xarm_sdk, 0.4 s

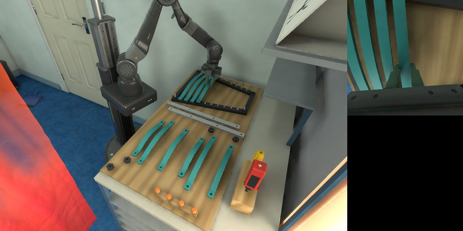R 409 349 66, 0 0 -100, 95 30 0, 21. Base. Camera 1010 -538 745, -53 52 -67, 69 72 1
arm.set_servo_cartesian([409.0, 348.8, 65.8, 180.0, -0.1, 107.5])
arm.set_gripper_position(164)
base.move(0.0, 0.0, 0.0)

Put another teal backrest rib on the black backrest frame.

arm.set_servo_cartesian([409.2, 348.6, 57.3, 180.0, -0.2, 107.5])
arm.set_gripper_position(2)
base.move(0.0, -0.1, 0.0)
